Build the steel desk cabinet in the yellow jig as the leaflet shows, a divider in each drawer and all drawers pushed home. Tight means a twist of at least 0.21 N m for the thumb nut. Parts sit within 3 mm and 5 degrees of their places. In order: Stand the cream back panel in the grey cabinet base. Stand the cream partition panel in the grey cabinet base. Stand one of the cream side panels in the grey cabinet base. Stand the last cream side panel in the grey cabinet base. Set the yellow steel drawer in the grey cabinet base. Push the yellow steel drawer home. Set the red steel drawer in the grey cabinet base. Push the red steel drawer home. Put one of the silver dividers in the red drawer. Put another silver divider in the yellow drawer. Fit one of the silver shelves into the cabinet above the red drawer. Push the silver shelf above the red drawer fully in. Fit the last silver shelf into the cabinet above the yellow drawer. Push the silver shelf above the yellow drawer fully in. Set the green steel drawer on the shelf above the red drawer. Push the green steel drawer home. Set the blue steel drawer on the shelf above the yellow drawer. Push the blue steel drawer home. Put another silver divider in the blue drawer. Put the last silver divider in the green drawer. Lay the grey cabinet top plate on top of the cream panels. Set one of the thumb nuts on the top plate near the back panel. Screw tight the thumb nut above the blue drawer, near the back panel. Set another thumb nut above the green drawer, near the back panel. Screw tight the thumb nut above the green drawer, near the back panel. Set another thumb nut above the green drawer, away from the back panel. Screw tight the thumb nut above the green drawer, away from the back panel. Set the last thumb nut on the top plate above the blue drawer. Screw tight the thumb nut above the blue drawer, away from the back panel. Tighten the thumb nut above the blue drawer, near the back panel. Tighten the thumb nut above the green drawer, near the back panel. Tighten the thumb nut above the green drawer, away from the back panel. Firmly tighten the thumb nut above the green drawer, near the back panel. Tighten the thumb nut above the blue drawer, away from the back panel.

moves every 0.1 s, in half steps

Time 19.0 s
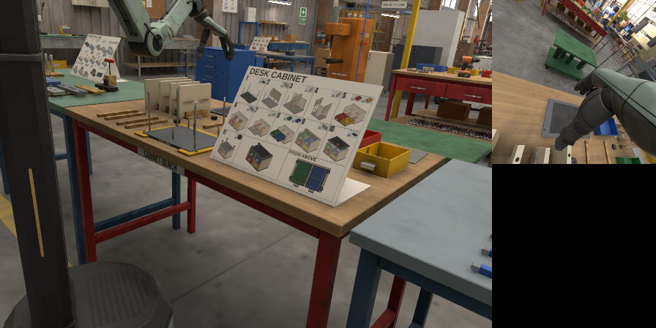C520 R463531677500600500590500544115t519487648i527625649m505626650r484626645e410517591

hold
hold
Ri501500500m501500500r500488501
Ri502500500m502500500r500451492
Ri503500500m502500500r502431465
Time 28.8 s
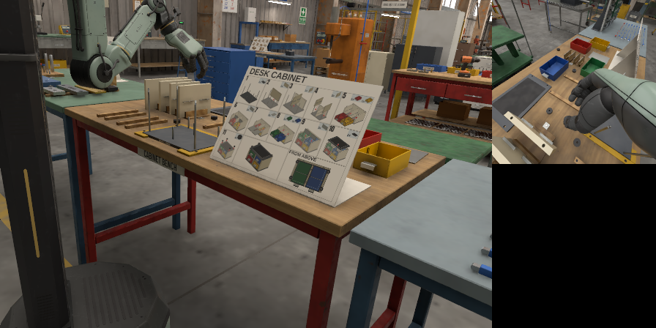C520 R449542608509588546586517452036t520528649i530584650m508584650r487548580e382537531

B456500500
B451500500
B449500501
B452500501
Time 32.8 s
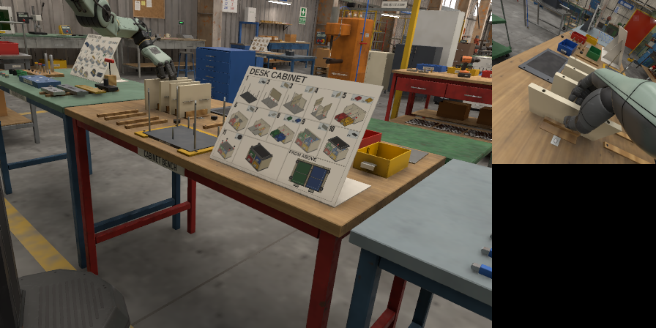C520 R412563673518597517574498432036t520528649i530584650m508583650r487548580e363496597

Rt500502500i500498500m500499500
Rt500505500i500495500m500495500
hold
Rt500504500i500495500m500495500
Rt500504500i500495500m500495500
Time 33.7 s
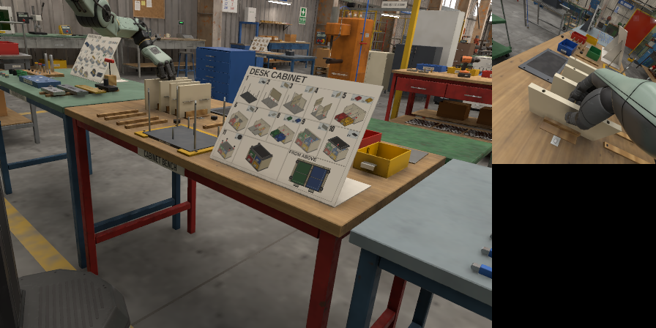C520 R412563673518597517574498432016t520538649i530573650m508572650r487548580e363496597

Rt499504500i500495500m500495500
Rt500505500i500495500m500495500
Rt500501500i500499500m500499500
Rt501507498i500497499m500498499r500500499
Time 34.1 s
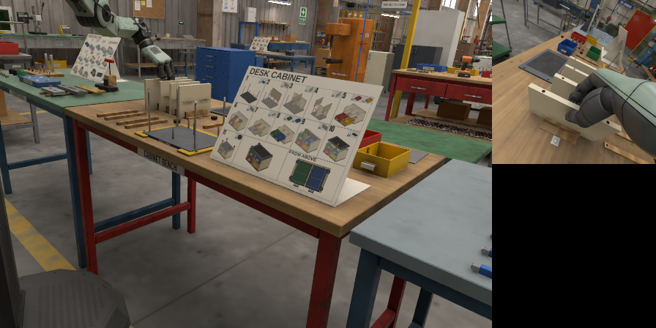C520 R412562673518597517574498432010t520540649i531568651m508568650r487548580e363496597

Rt501512496i499495498m500496497r500500496
Rt501515495i499493497m500494496
Rr500500496
Rt501515495i498492497m499492497r500500497
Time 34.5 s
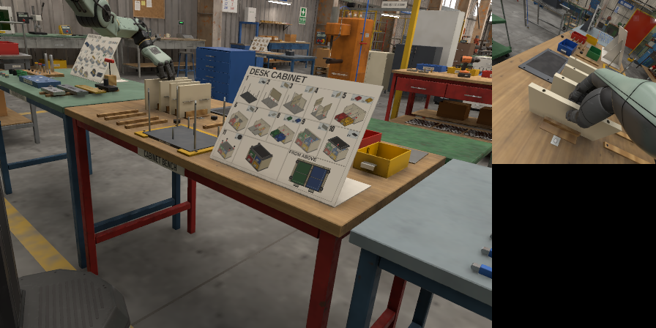C520 R412563673518597517574498432007t520542648i531568650m509568649r487548575e363496597

Rt501514496r500500497
Rr500501497
R500494500
R500472500m500493497r500501497
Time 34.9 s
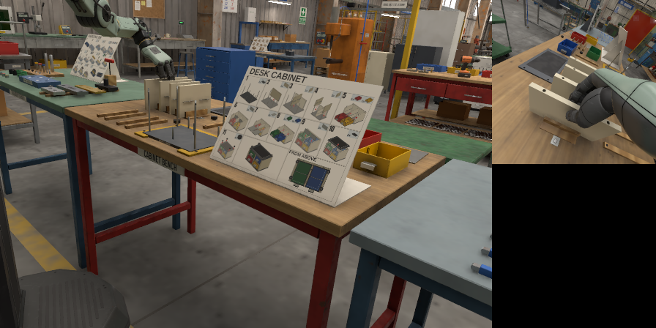C520 R412562673518597516574498432007t519541649i530568650m508567650r487549572e363496597

R500442500
R504418499500496502500r500501497
R507404497502492502500
R513408493504486501500
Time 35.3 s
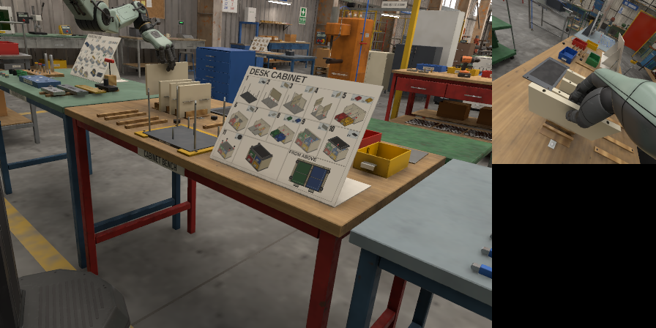C520 R413543673516597519577500436007t519541649i530567650m509567650r487550568e363499595

R520422488505480503500m499493497r500502499
R526430487505476503500
R531438480505472503500
R536446466505466503500
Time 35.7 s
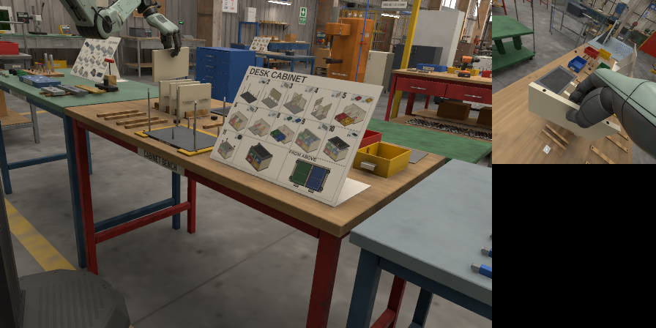C520 R419529670508596525588505453007t519541649i530567650m508568650r487552567e366505589

R539450458505464503500
R546458444503460504500
R553468428503456504500
R557480416501454504500
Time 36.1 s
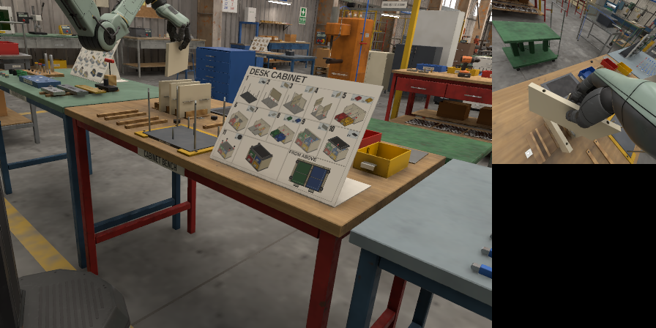C520 R429521656497596528598508484007t519541649i530567650m508567650r487552567e373514577

R559486405500454502500
R557496397500456500500
R553504394498458498500
R551510394497460496500
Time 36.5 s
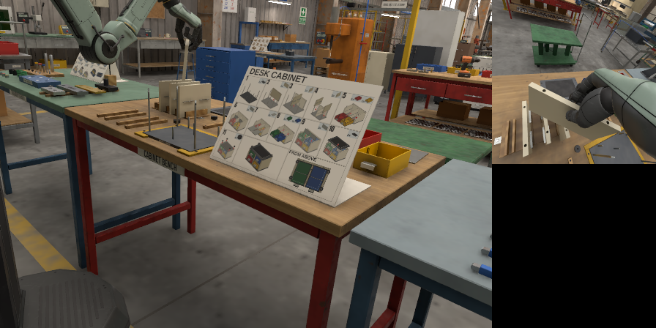C520 R441521633488596525598507518007t519541649i530567650m508567650r487552567e381522560

R549516395499462496500
R546520393499466496500
R546522393499468496500
R544526394499470496500
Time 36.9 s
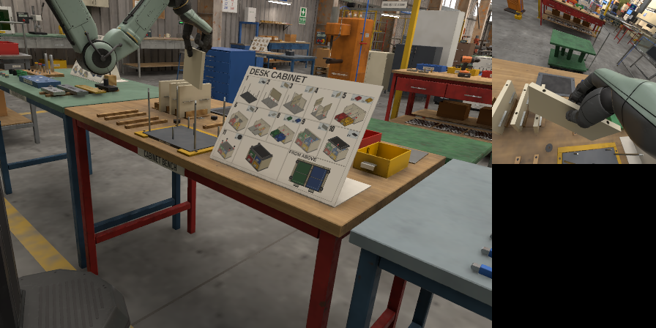C520 R451526609485597521590504543007t519541649i530567650m508567650r487552567e384528543

R540528394501470496500
R538530395501470496500
R538534395501472494500
R537540397501474496500
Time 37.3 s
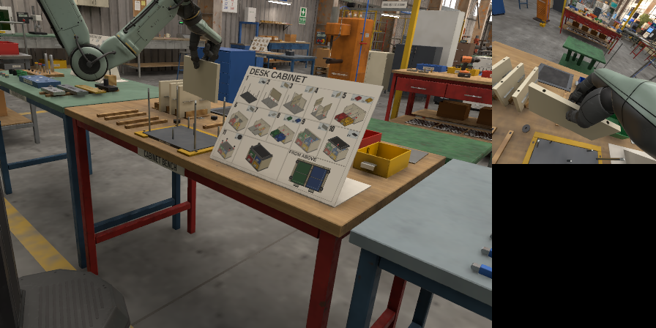C520 R460534585485597519578500563007t519541649i530567650m508567650r487552567e384531529

R534544404502476498500
R527544421500480498500
R518544446500486498500
R511538471500492500500
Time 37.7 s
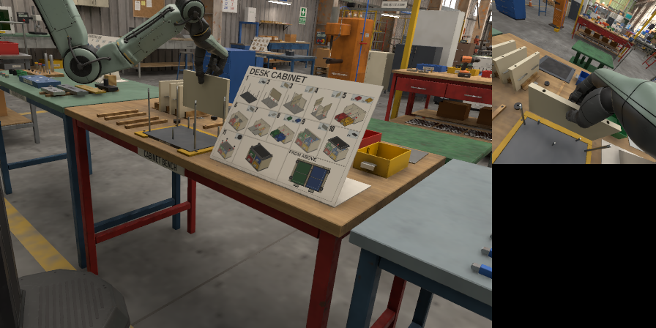C520 R465544570483597518569498573007t519541649i530567650m508567650r487552567e383532522

R504528489
R500520498
R498516500
R498512500t502515495i499493498m499492496
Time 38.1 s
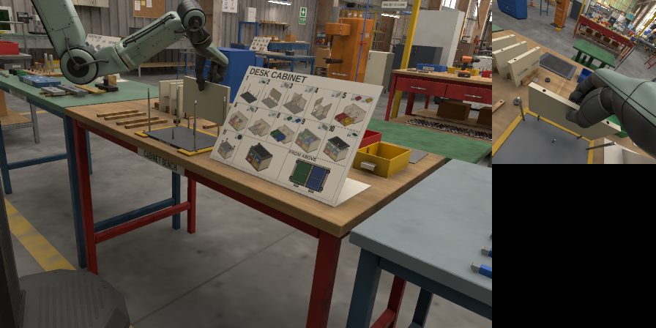C520 R465549569483597518568499573007t519541649i530567650m508567650r487552567e382532521

R500504500500500498500
hold
hold
hold
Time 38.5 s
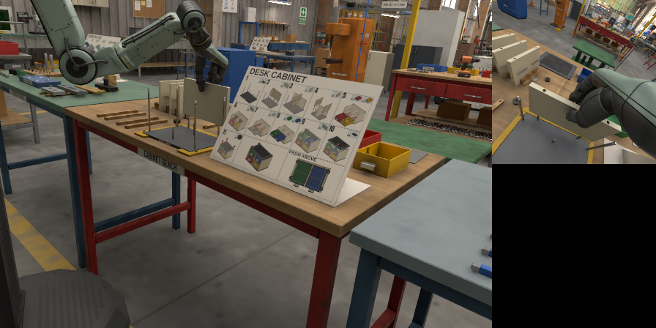C520 R465549569484597518568498573007t520541649i530568650m508567650r487552567e381532521

hold
hold
hold
R498498498500498500500
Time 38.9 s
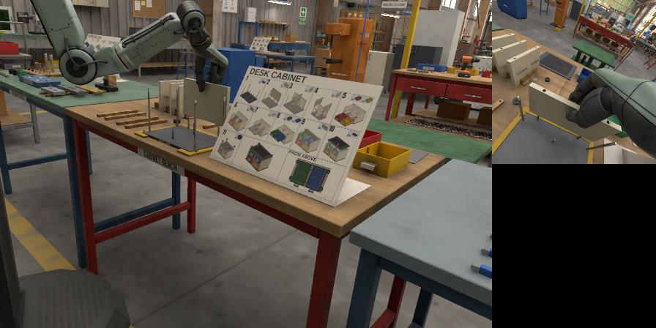C520 R465549569484597518568498573007t520541649i530568650m508567650r487552567e381532521

R495498497502498500500
R493498497502498498500
R493498497502498498500
R494500499
